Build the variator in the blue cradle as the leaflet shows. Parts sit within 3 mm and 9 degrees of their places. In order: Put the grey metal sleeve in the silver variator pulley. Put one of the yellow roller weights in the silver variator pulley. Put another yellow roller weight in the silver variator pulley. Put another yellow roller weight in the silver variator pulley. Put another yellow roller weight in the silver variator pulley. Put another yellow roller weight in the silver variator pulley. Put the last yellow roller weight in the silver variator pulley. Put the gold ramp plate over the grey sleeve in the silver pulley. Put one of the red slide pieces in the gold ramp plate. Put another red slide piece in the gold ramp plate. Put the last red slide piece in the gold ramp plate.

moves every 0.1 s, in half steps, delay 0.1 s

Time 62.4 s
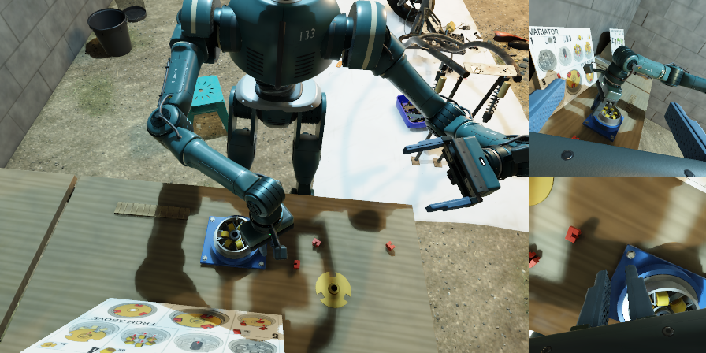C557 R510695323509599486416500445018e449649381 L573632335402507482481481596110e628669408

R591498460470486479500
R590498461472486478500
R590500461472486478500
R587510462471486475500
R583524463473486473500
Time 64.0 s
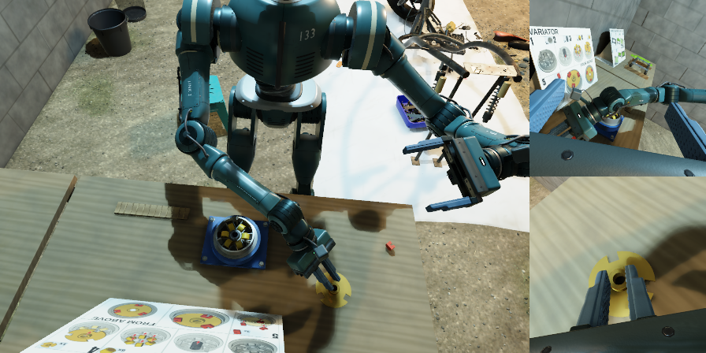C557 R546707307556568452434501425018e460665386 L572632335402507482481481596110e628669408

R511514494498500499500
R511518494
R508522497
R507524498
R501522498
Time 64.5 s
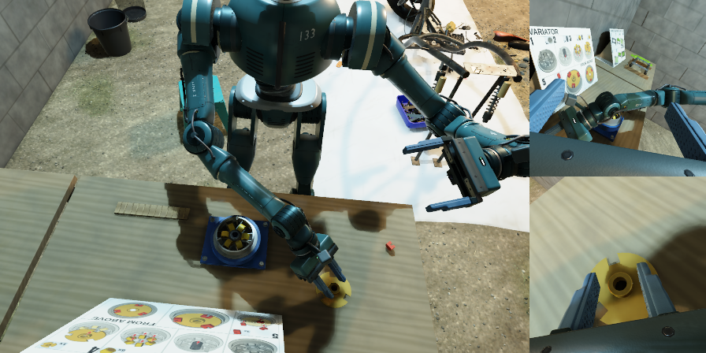C557 R548712306556567451434500425042e465666386 L572632335402507482481481596110e628669408

R500514500
R500506500
hold
hold
R500500500499498502478
hold
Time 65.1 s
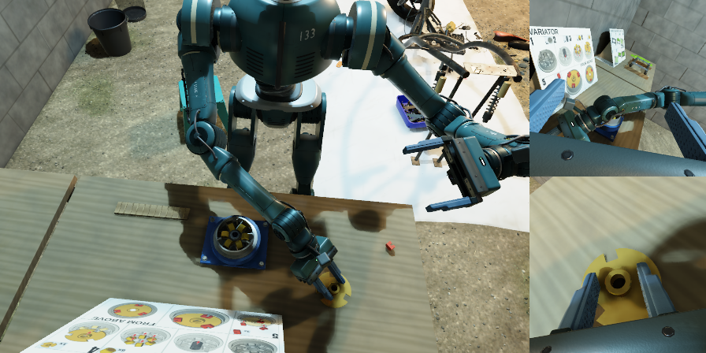C557 R548714306556567451434500425041e466667387 L572632335402507482481481596110e628669408

R500500500500500500500
hold
R498498499
R497484500500500500492
R496464502
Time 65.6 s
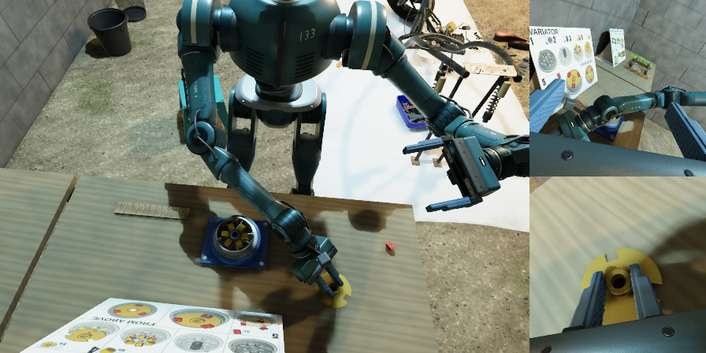C557 R548713306556567452435500424027e465666387 L573632335402507482481481596110e628669408

R488438508
R470422516
R448424526501500498500
R429438536501502498500
R415456543
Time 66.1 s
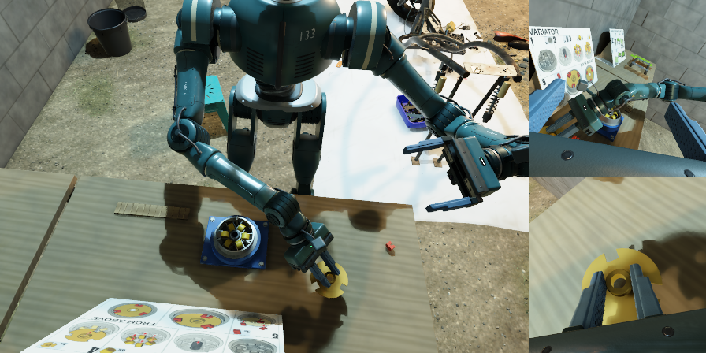C557 R539696310556567451434500425027e447662385 L573632335402507482481481596110e628669408

R408474544
R405488548
R404494546
R404498546
R405500548
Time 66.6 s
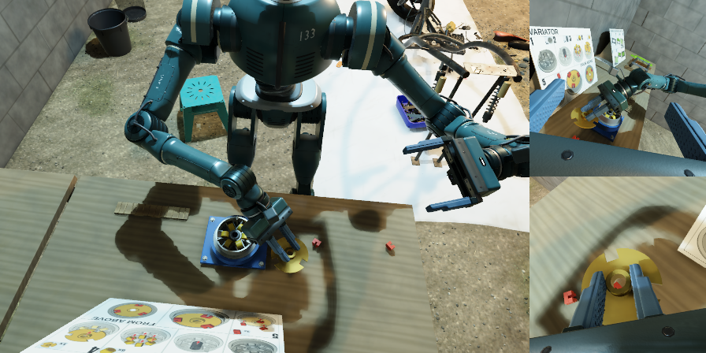C557 R514691323556567451433500425027e420664395 L573632335402507482481481596110e628669408

R404502549500502500500
R405502548
R416504541e429484560
R431510533e444482552
R455518521
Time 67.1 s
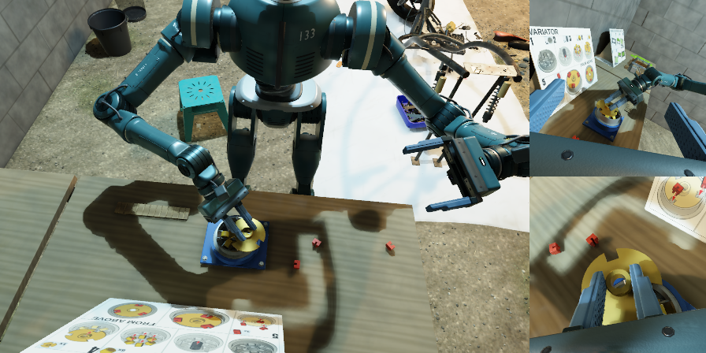C557 R490692335555567450433500426027e400661411 L572632335402507482481481596110e628669408

R475520510
R490514505
R496506502501502498500
R500500500
R500498500500500500500
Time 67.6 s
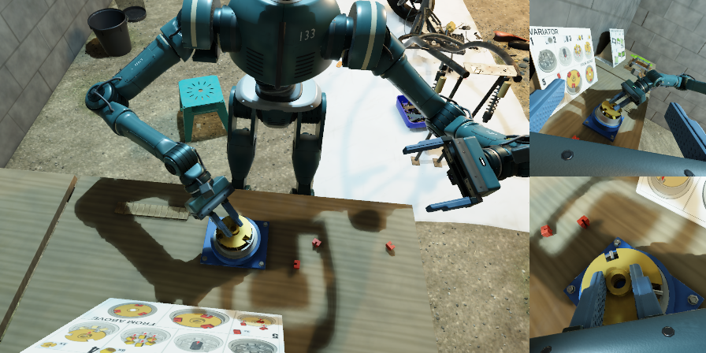C557 R485695337555567450432501426027e398661415 L572632335402507482481481596110e628669408

hold
R501504498499500502500
R501508498
R503510500
R500510500
R500512500
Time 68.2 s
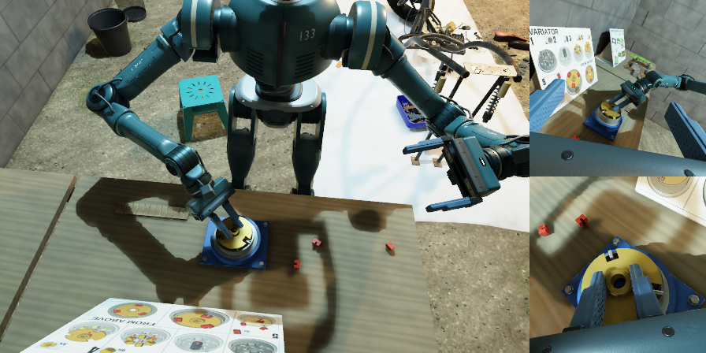C557 R485697337555567450432500426027e399662414 L572632335402507482481481596110e628669408

R500512500
R500510500
R500508500
hold
hold
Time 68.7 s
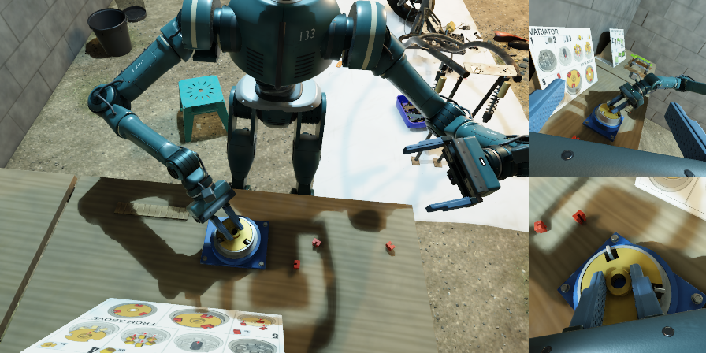C557 R485700337555567450432500426027e399663415 L572632335402507482481481596110e628669408

hold
R500500500500500500514
R500500500500500500508
hold
hold
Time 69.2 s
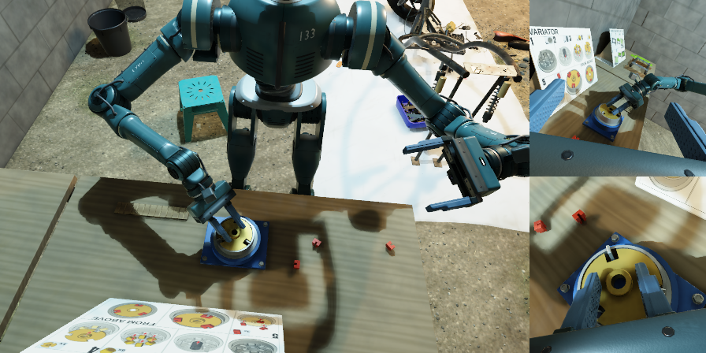C557 R485700337555567450432500426035e399663415 L572632335402507482481481596110e628669408

R500492500
R501476498
R522466490500492503500
R557472478503480505500
R586482466506470508500
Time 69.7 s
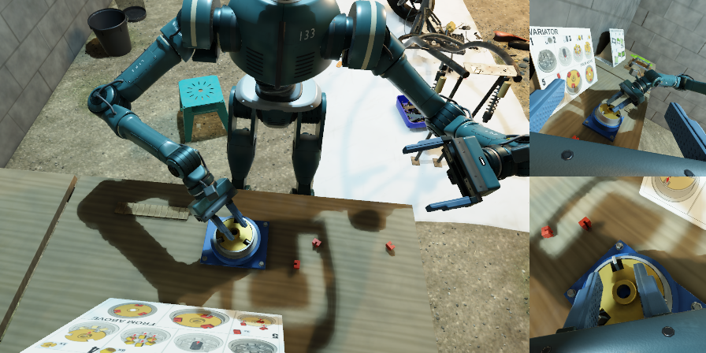C557 R491694334557568454438500422035e403661409 L572632335402507482481481596110e628669408

R598492461506468508500
R601504461503470508500
R598514461503470508500
R587530464504468511500
R568548471502468510500
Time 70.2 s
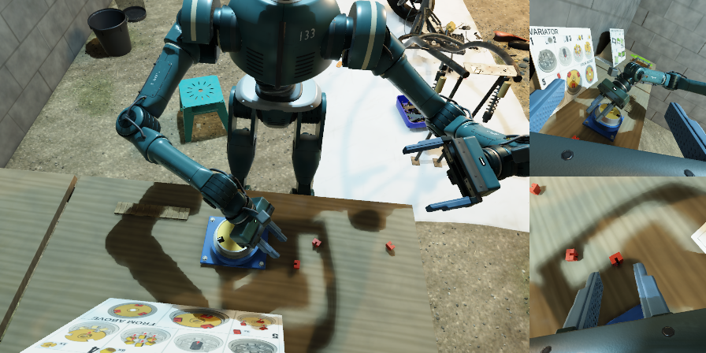C557 R517697324561576477465500407035e429660389 L572632335402507482481481596110e628669408

R543554484501470508500
R518542495502476507500
R504526498500486506500
hold
hold
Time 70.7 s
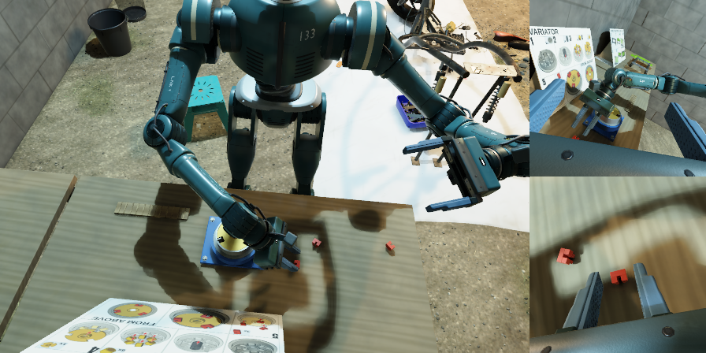C557 R523706322560579489483500402035e441661386 L572632335402507482481481596110e628669408

R498500499500500500500
hold
R500500500
R504506501500498500500
R513518501500496500500
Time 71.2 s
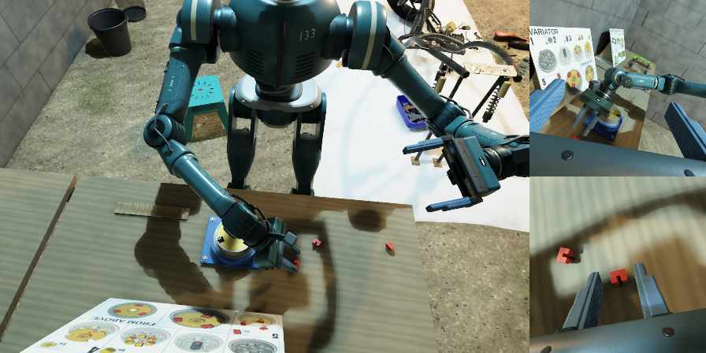C557 R523706322560579490483500401035e442661385 L572632335402507482481481596110e628669408

R516528500500494500500
R510534501
R503528500
R500512500
hold
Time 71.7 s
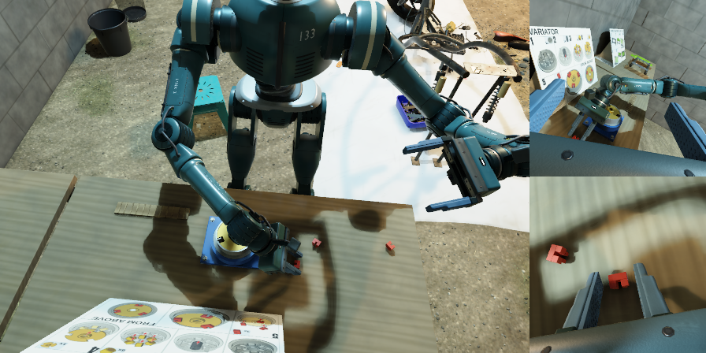C557 R526713322561579491486500401035e445664386 L572632335402507482481481596110e628669408

hold
hold
R500500500500500500478
hold
hold
hold
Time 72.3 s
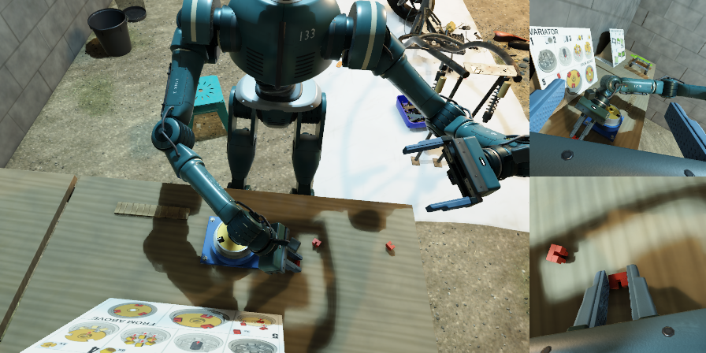C557 R526713322561579491486500401019e445664386 L572632335402507482481481596110e628669408

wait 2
R500494500500502500493
R500482500501508498504
R497470500500516500500
R494462500500528500500
R492454503501534498500
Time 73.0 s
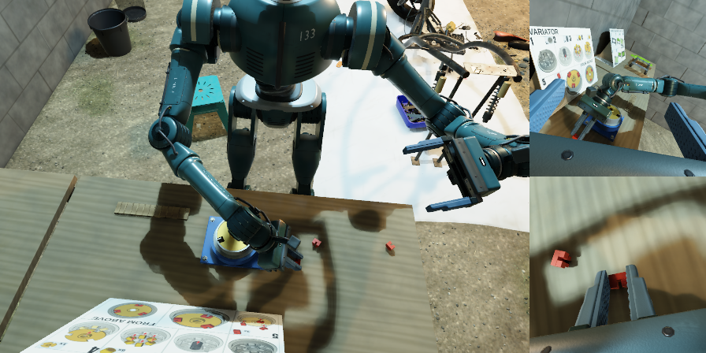C557 R525708322560579486477500403019e441662386 L573632335402507482481481596110e628669408

R486450509501536498500
R480450514500536500500
R470456519502536501500
R462464522503536500500
R458472527501536498500
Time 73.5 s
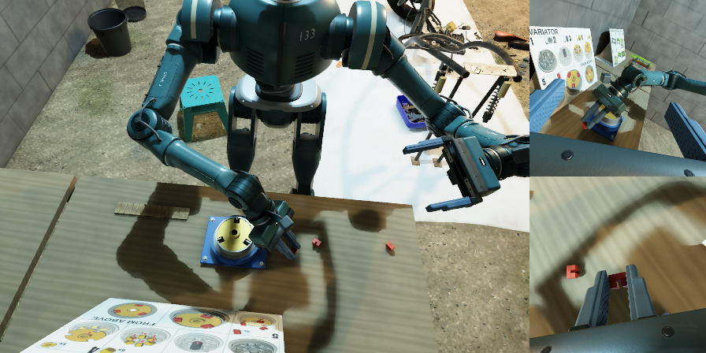C557 R519695325551579466445499416019e428656388 L573632335402507482481481596110e628669408

R452480530501538498500
R451488532502538501500
R451494532502536501500
R451498532502536501500
R450500530501536498500
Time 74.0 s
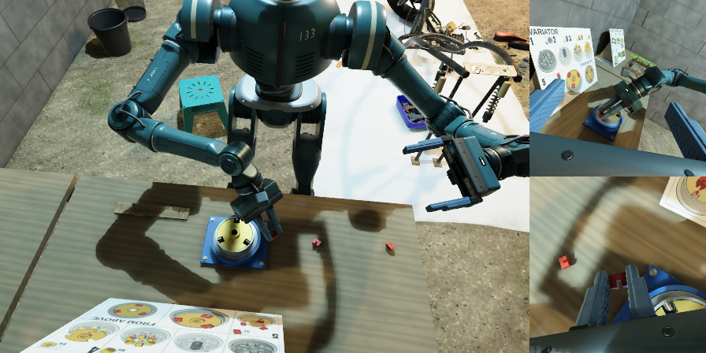C557 R506691334536579450420499440019e417656394 L573632335402507482481481596110e628669408

R448502532500538500500
R448504532502538501500
R452502530502538501500
R455504527502536501500
R461506524502536501500
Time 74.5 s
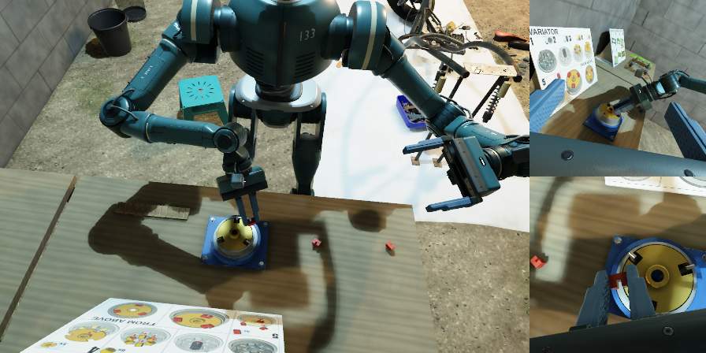C557 R492691342517579440404500472019e412659399 L572632335402507482481481596110e628669408

R469508518500538500500
R477510514500536500500
R485514511502532501500
R490514505502524501500
R496510502499514502500e511502494
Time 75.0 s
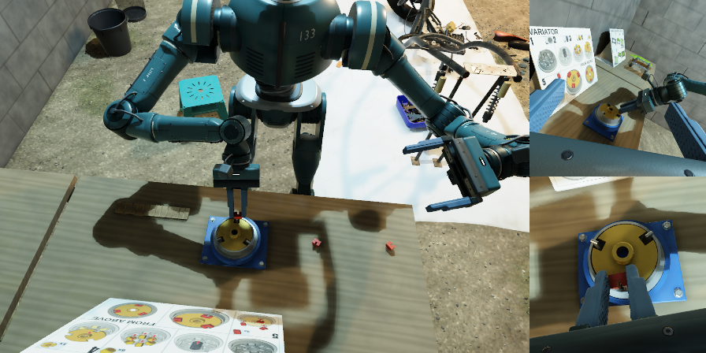C557 R486693346497579438400499504019e415662398 L572632335402507482481481596110e628669408

R499506502499506502500
R500500500500502500500
hold
hold
R498500499
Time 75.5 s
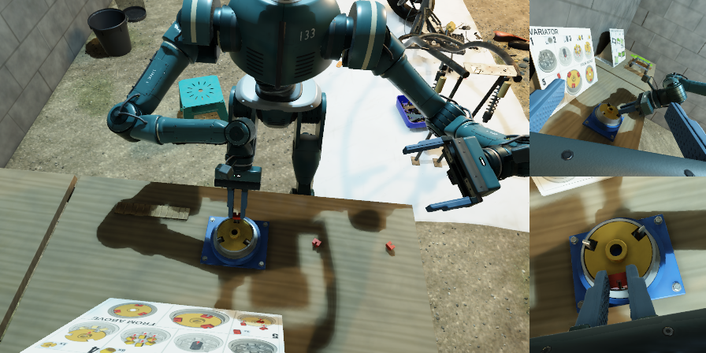C557 R485694346494578438400499509019e416662397 L572632335402507482481481596110e628669408

R497502495
R497506495497502500500
R500510497
R500510500500500500500
R500510500
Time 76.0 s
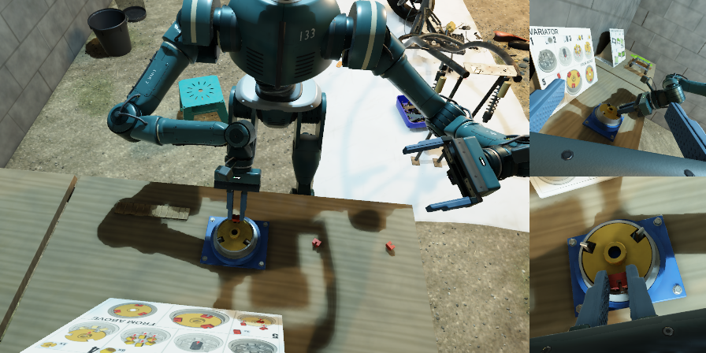C557 R485696346493578438400499510019e416663398 L573632335402507482481481596110e628669408

R500510500
R500510500
R500510500
R500510500
R500508500
